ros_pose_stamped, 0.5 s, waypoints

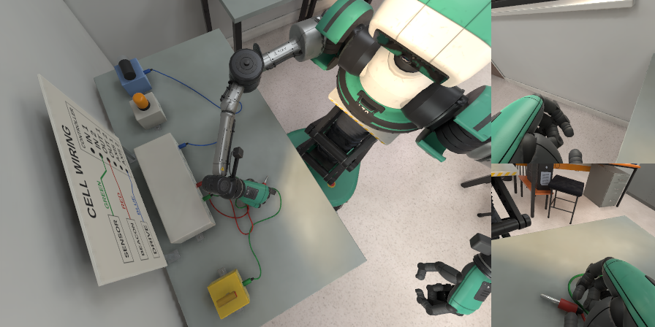R 508 -60 20, -34 -15 -93, -40 92 0, 7, tips 17 31 106, 18 63 107, 6 44 74, -10 40 66, -21 39 60. L 442 372 209, 22 -31 -92, -82 -57 0, 8, tips 17 -31 106, 18 -63 108, 7 -43 74, -10 -40 66, -22 -39 60. Base. Camera 668 43 814, -21 -24 -95, -74 68 0
right_pose: {position: {x: 0.5078, y: -0.0595, z: 0.0202}, orientation: {x: 0.202, y: -0.961, z: 0.037, w: 0.184}}
right_gripper: {position: 0.0075}
right_thumb: {thumb_x: 0.0172, thumb_y: 0.0311, thumb_z: 0.1062}
right_index: {index_x: 0.0183, index_y: 0.0634, index_z: 0.1074}
right_middle: {middle_x: 0.0058, middle_y: 0.0438, middle_z: 0.0736}
right_ring: {ring_x: -0.0103, ring_y: 0.0401, ring_z: 0.0662}
right_little: {little_x: -0.0215, little_y: 0.0388, little_z: 0.0597}
left_pose: {position: {x: 0.4418, y: 0.3718, z: 0.2086}, orientation: {x: 0.869, y: -0.456, z: 0.173, w: 0.089}}
left_gripper: {position: 0.0079}
left_thumb: {thumb_x: 0.0174, thumb_y: -0.0305, thumb_z: 0.1060}
left_index: {index_x: 0.0177, index_y: -0.0633, index_z: 0.1082}
left_middle: {middle_x: 0.0065, middle_y: -0.0434, middle_z: 0.0739}
left_ring: {ring_x: -0.0097, ring_y: -0.0400, ring_z: 0.0659}
left_little: {little_x: -0.0215, little_y: -0.0387, little_z: 0.0596}
base: {forward: 0.0000, left: 0.0000, turn_left: 0.000}

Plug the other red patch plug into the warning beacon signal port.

right_pose: {position: {x: 0.5091, y: -0.0606, z: -0.0010}, orientation: {x: 0.202, y: -0.961, z: 0.037, w: 0.183}}
right_gripper: {position: 0.0078}
right_index: {index_x: 0.0182, index_y: 0.0632, index_z: 0.1073}
right_middle: {middle_x: 0.0057, middle_y: 0.0439, middle_z: 0.0738}
right_ring: {ring_x: -0.0103, ring_y: 0.0400, ring_z: 0.0662}
right_little: {little_x: -0.0207, little_y: 0.0390, little_z: 0.0592}
left_pose: {position: {x: 0.4415, y: 0.3718, z: 0.2090}, orientation: {x: 0.868, y: -0.456, z: 0.173, w: 0.089}}
left_gripper: {position: 0.0075}
left_thumb: {thumb_x: 0.0175, thumb_y: -0.0305, thumb_z: 0.1060}
left_index: {index_x: 0.0176, index_y: -0.0632, index_z: 0.1081}
left_middle: {middle_x: 0.0065, middle_y: -0.0431, middle_z: 0.0737}
left_ring: {ring_x: -0.0097, ring_y: -0.0399, ring_z: 0.0655}
left_little: {little_x: -0.0213, little_y: -0.0387, little_z: 0.0596}
